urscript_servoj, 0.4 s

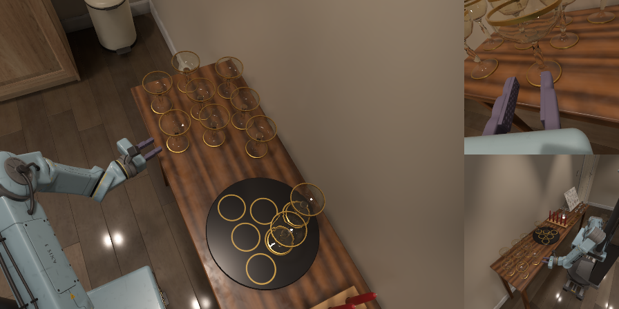R joints -100 66 -25 108 -124 69 -20, 313 521 66, 95 29 -13, 29 -96 0, 28. Torso joints 493. Camera 248 -12 980, 25 41 -88, 90 -43 6
servoj([-1.7517, 1.1489, -0.4392, 1.8832, -2.1625, 1.2013, -0.3577])
rq_move(155)
set_torso([0.493])

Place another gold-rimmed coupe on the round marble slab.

servoj([-1.6348, 1.1825, -0.4726, 1.7681, -2.2282, 1.1267, -0.3471])
